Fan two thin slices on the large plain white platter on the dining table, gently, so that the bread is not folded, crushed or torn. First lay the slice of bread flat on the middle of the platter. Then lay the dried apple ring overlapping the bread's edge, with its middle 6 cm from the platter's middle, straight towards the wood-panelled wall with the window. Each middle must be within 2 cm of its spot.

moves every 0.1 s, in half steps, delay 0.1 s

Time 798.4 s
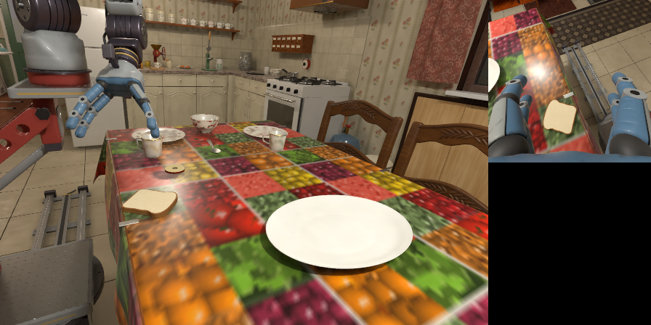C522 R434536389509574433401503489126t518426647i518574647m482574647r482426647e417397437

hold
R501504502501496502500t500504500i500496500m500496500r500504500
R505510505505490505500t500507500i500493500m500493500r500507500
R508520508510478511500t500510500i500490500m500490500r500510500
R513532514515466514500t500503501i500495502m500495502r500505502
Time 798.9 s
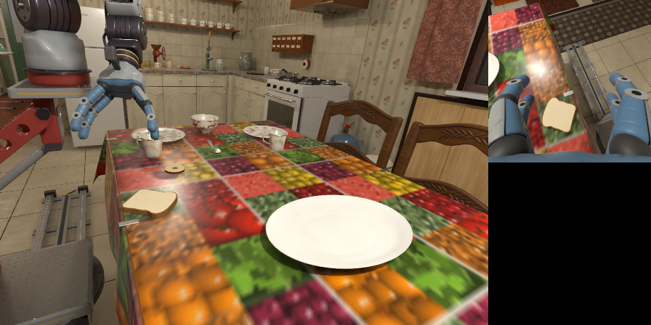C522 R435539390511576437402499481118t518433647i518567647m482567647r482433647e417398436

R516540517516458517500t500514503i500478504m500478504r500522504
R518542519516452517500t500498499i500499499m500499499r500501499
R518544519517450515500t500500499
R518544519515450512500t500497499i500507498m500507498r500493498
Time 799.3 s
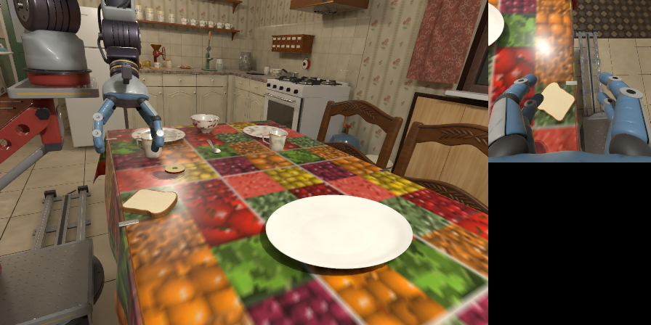C522 R439548394521585452415492448106t518437647i518559648m482559648r482441648e418401430

R518544519514448508500t500513501i500483501m500483501r500517501
R518544519515448506500t500501499i500501499m500501499r500499499
R518544519513448505500
R518544519510446503500
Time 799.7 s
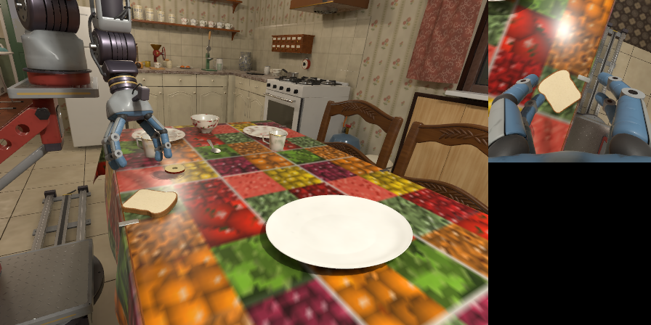C522 R444558399530591471441494419101t518440647i518557648m482557648r482443648e419407422

R516546517509448498500i500505499m500505499r500495499
R516550517507452496500
R512552516505460495500
R509554513505470497500
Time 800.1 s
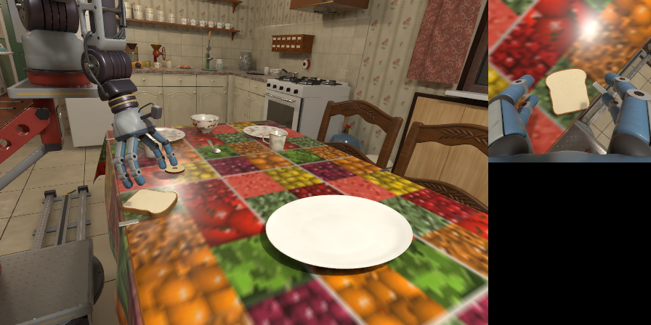C522 R447569403539591487473498404109t518437646i518562647m482562647r482438647e421417412

R506548508503480497500
R503534505501488496500
R502518501501494498500
hold
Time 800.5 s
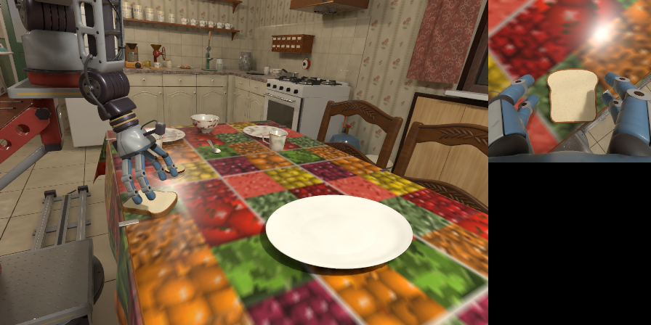C522 R448576404542591493483500401109t518437646i518562647m482562647r482438647e423425407

hold
hold
R500502500
R502506499
R503508497500502500500
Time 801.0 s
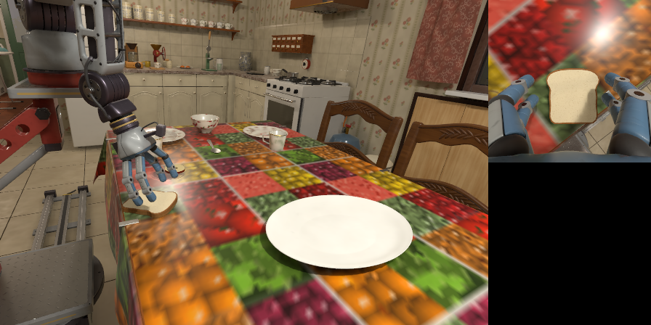C522 R449577404542591493483500401109t518437646i518562647m482562647r482438647e423426407

R503508497
R503508497
R505510495500502500500
R503510495
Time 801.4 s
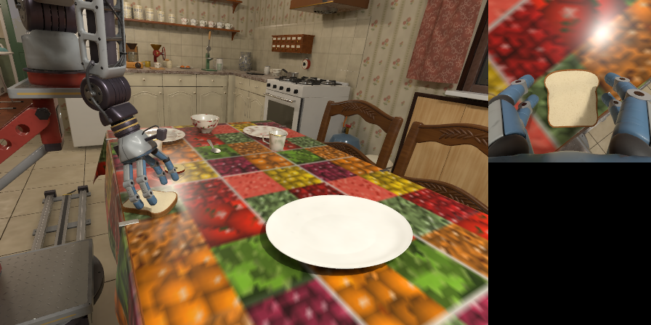C522 R449579403542591492482500402109t518437646i518562647m482562647r482438647e424428406

R503508497
R502508499
R502510501
R500512500
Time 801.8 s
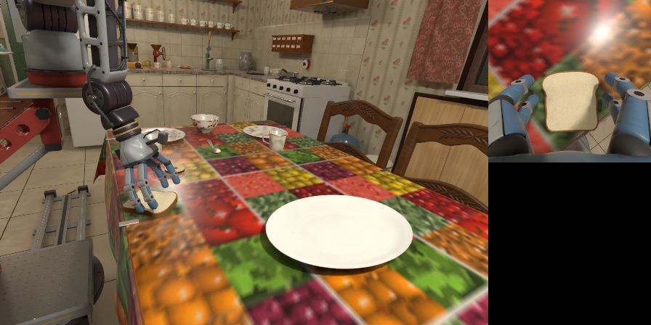C522 R450581403541591492482500402109t518437646i518562647m482562647r482438647e425430406

R500512500
R500512500
R500510500
R500510500
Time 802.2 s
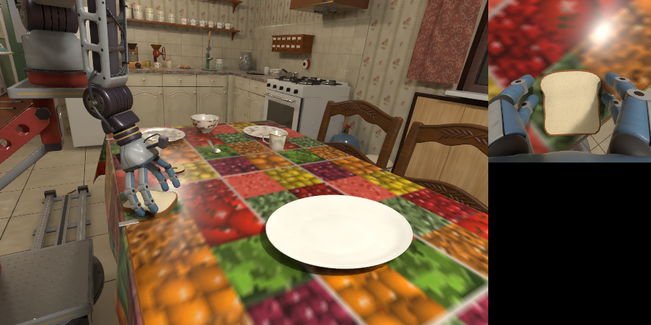C522 R450583403541591492482500402109t518437646i518562647m482562647r482438647e426432405

R500512500
R500512500
R500500500
hold
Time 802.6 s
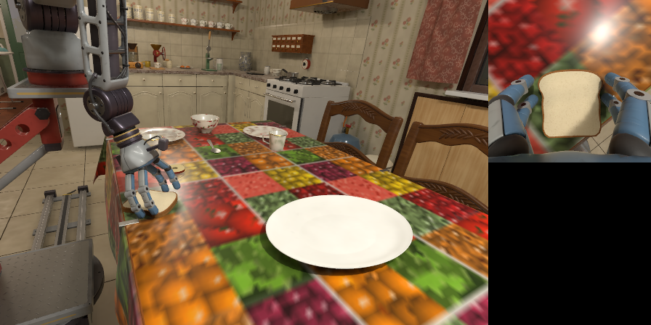C522 R450584403541591492481500402109t518437646i518562647m482562646r482437646e426433405

hold
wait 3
R500498500
hold
hold
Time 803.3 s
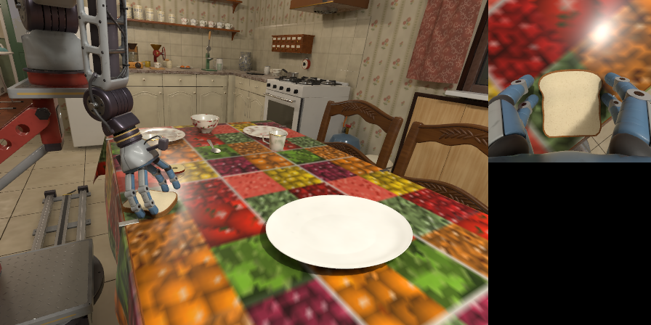C522 R450584403541591492482500402109t518437646i518562647m482562646r482438646e426433405

hold
Rt500505500i500496500m500496500r500504500
Rt500507500i500495500m500495500r500505500
Ri500495500m500495500r500505500
Ri500495500m500495500r500505500
Ri500495500m500495500r500505500
Rt500501500
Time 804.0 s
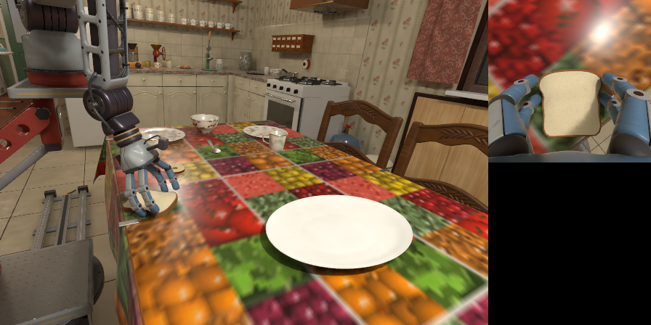C522 R450584403541591492482500402094t518444646i518554646m482555646r482445646e426433405

Rt500502500
Rt500499500i500497500m500497500r500503500
Rt500500501m500497500
Rt500502500i500500501m500499500r500501500
R498500501i500501500
R495500503500496500500
R489500503500488500500
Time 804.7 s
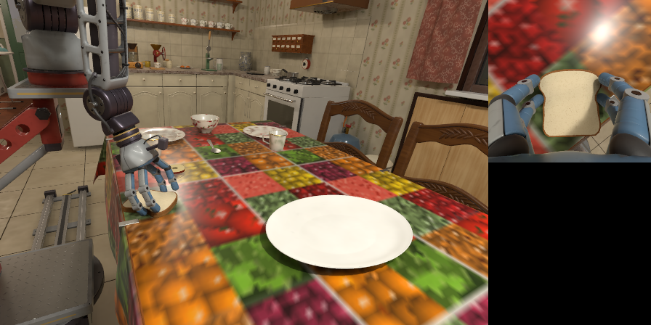C522 R449584403542591493483500402090t518447646i518553647m482553646r482447646e426433405

R484500506500482500500m500500501
R477500510500476500500
R472500511500472500500m500499500
R470500511500468500500m500499500
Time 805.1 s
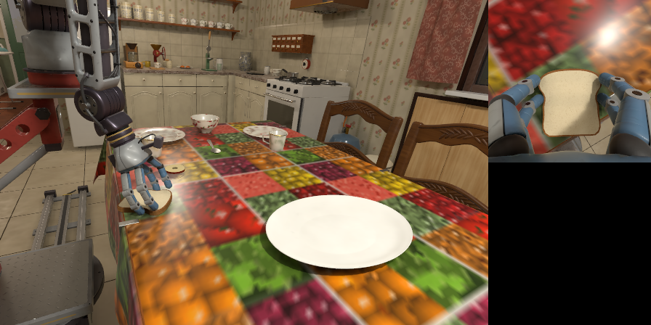C522 R445584405542591500500500400090t518447646i518553646m482554647r482447646e422433401

R470500513500468500500
R470500513500468500500
R470500513500468500500
R470500513502468501500
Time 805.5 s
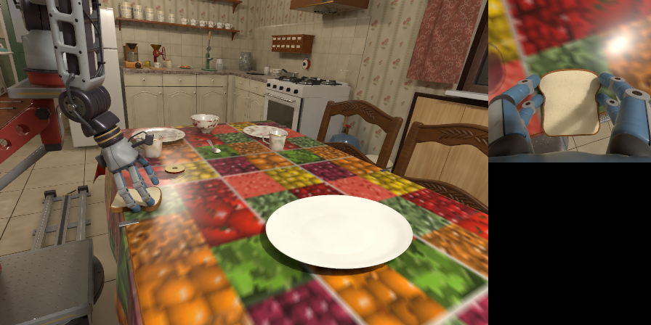C522 R438584408541591510524499403090t518447646i518553646m482553647r482447646e416433396

R470500513502470501500
R470500511500474500500
R472500511500478500500
R479500509500486500500
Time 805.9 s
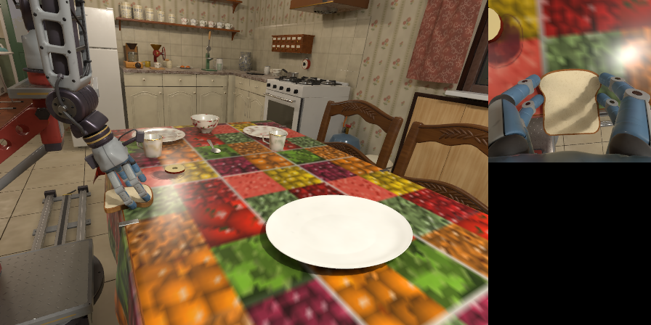C522 R432584411538591518543500410090t518447646i518553646m482553647r482447646e412433393

R486500505500494500500
R493500502
R498500501502498501500
hold
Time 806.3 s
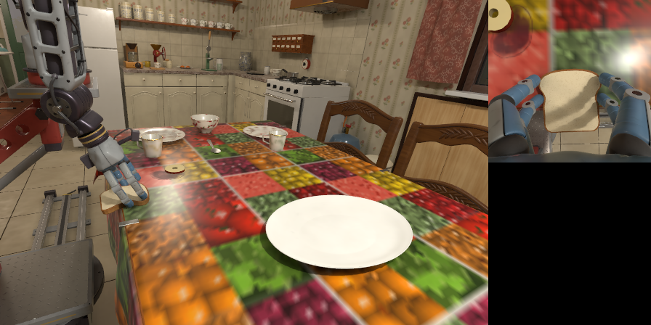C522 R430584412538590520546500411090t518447646i518553646m482553647r482447646e411433392

R500500500500500500500
hold
hold
Rt500496500i500503500m500503500r500497500
Rt500493500i500507500m500506500r500493500
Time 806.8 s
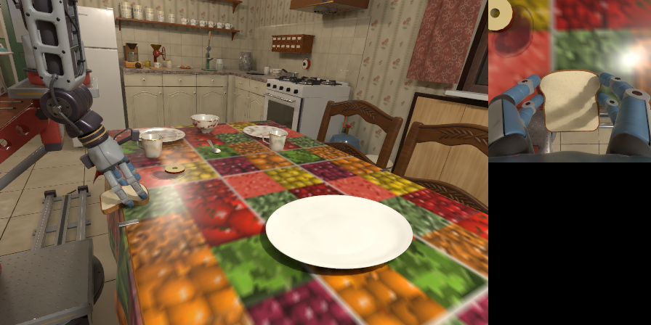C522 R430584412538590520546500411091t518447646i518553646m482554647r482447646e411433392

Rt500491500i500509500m500508500r500491500
hold
hold
hold
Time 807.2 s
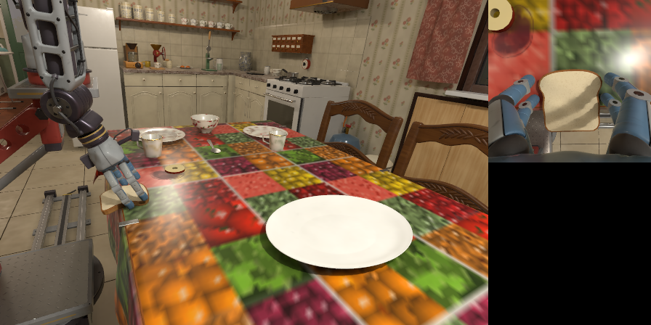C522 R430584412538590520546500411108t518438646i518562647m482561647r482438646e411433392

hold
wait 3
R498494499
R498486499
R498476499
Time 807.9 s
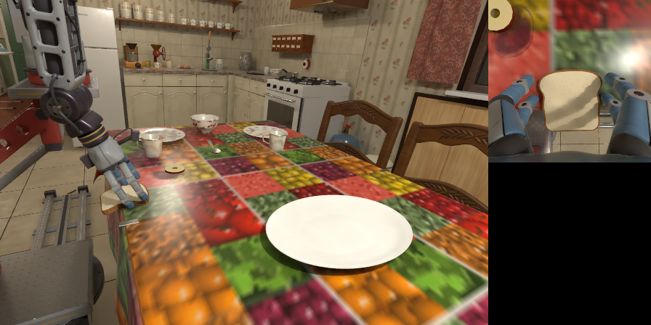C522 R430583411538590520546500411108t518438646i518562647m482562647r482438646e410432392

R496466499
R497466497
R499472498
R498484499
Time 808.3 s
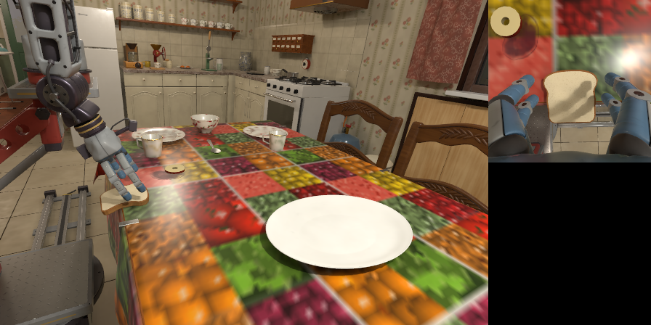C522 R429576411538590519546500411108t518438646i518562647m482562647r482438646e407425395

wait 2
R500500500
hold
R499500498499496498500t500506500i500496500m500497500r500504500
R493500496497490495500t500510500i500493500m500494500r500508500
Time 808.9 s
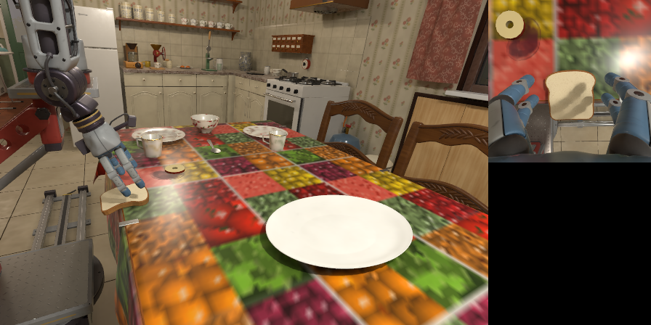C522 R429575411538590520546500411108t518438646i518562647m482562647r482438646e407424395

R486502492494482490500t500512500i500490500m500491500r500511500
R476502488492470483500t500509500i500489500m500489500r500511500
R469504484488462476500i500488500m500489500r500511500
R465504483486458474500t500503500i500488500m500489500r500512500
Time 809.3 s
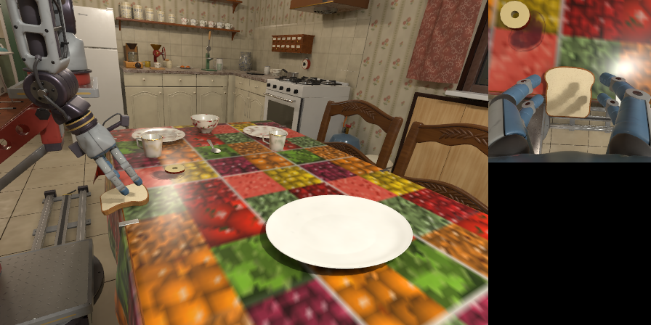C522 R425575409543588522560490421084t518451646i518551646m482551647r482450646e399427389

R465504483484458473500t500504500i500495500m500490500r500506500
R465504483482458473500t500506500i500495500m500495500r500505500
R466504481480460472500t500503500i500499500m500499500r500501500
R466504481480460472500t500497500i500496500m500499500r500504500
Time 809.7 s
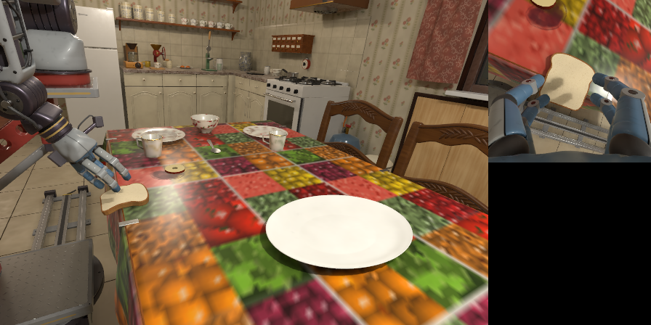C522 R418576405553581527577467446071t518456646i518542646m482542647r482458646e385432381

R465504483480460472500t500501500i500499500r500501500
R465504483479462470500t500505500i500498500m500498500r500501500
R467508483479464470500t500503500r500501500
R469512484477466469500r500500501
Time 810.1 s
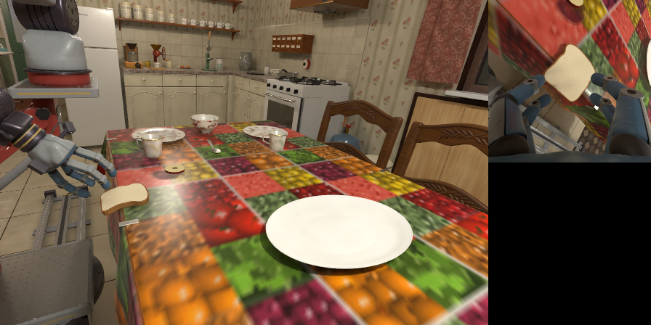C522 R411576401561573531579444476067t518458647i518541646m482541647r482460646e372438375

R474522487475466469500t500501500r500501500
R484536492475466469500t500502500r500499500
R493548496475470471500r500500499
R500550500477474471500r500499500
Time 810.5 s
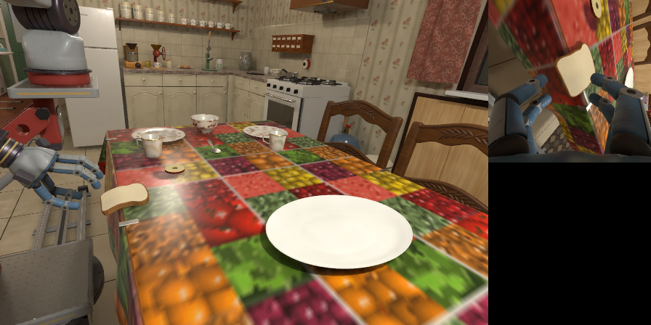C522 R407582399569563536566425507065t518459647i518540647m482540647r482460647e363450370

R511542507479478476500
R526528513485486486500
R535514517493494494500
R540504521499498498500r500501500
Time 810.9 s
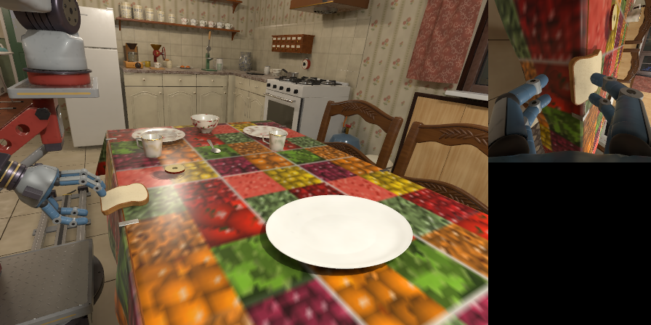C522 R410590401573558537552418526065t518460647i518540647m482540647r482459647e366460368

R538498520
R533496517
R524496512
R516498508
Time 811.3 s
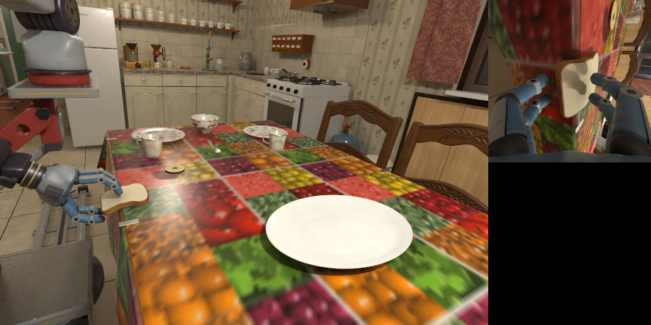C522 R418589405573557538551418526065t518460647i518540647m482540647r482460647e375460369

R509498504
hold
hold
hold
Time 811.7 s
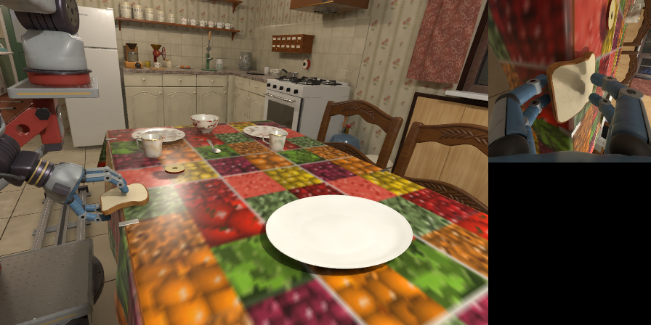C522 R420589406573557538551418526065t518460647i518540647m482540647r482460647e376460369

R498498499t500503500i500496500m500497500r500504500
R497494497t500507500i500493500m500493500r500507500
R497492497t500510500i500490500m500490500r500510500
R496492499t500511500i500489500m500488500r500511500
R496492499t500511500i500488500m500488500r500512500
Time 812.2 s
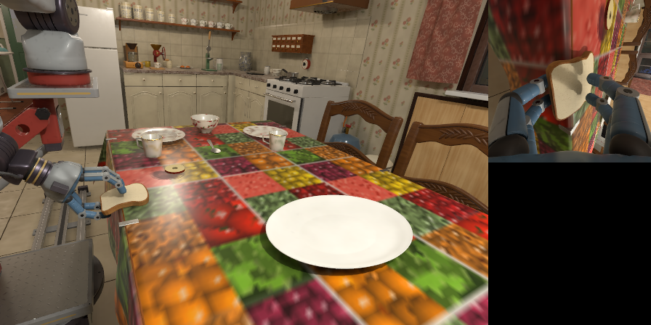C522 R419588405573557538551418526046t518469647i518531647m482531647r482469647e375458370

R496492499t500512500i500488500m500488500r500512500
R498494499t500512500i500488500m500488500r500512500
R499494498t500512500i500488500m500488500r500512500
R497492497t500501499i500498499m500497499r500504499
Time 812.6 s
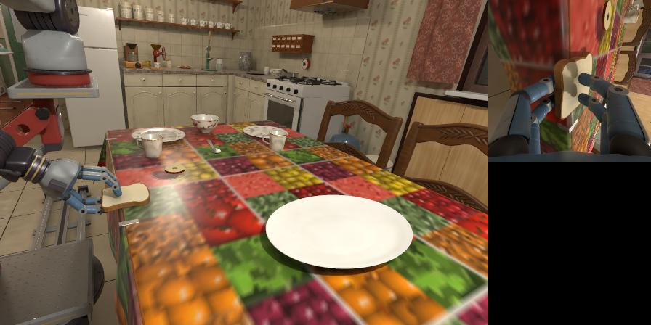C522 R418586405573558538551418526019t518483647i518517647m482518647r482479648e374457370

R498492499t500501499i500498499m500497499r500506498
R498492499t500501499i500498499m500498499r500505498
R499492498t500503500i500497500r500504500
R499492498
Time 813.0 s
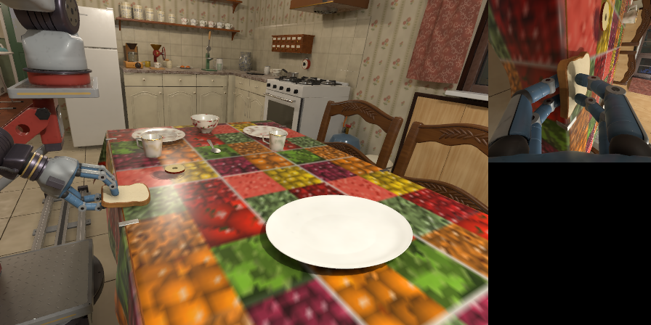C522 R418584405573557538551418526014t518485646i518515646m482514646r482485646e373455370

R498492499
R498490499
R498488499
R500490500
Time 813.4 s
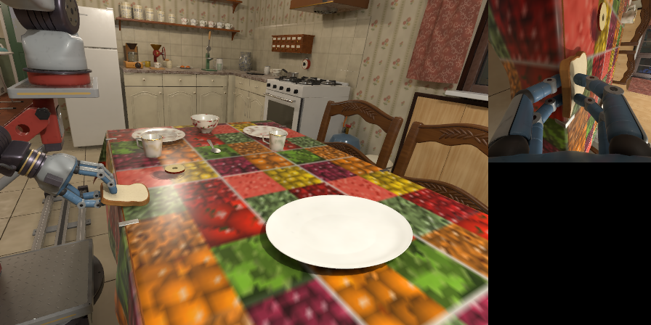C522 R417582404573557538551418526012t518486646i518514646m482514646r482486647e373453370

R498490499
R498490499
R498490499
R500492500
